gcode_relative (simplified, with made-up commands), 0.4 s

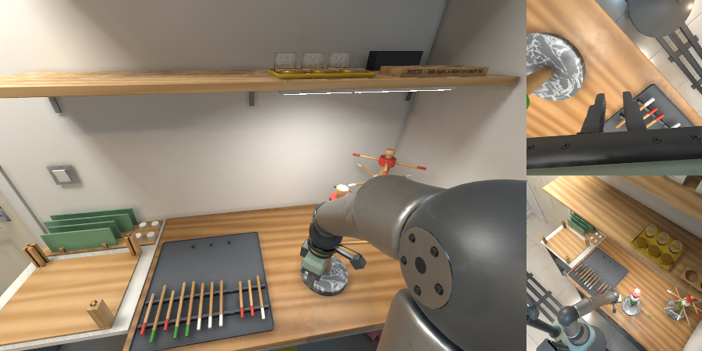R 369 -56 177, 4 5 -100, -76 65 0, 23. Base. Head -9 30. Camera 22 136 725, 85 -13 -51, -15 -99 0

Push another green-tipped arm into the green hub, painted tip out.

G91 G1 X12.8 Y94.0 Z-32.9 A-0.2 B0.1 C-15.9 S22.6
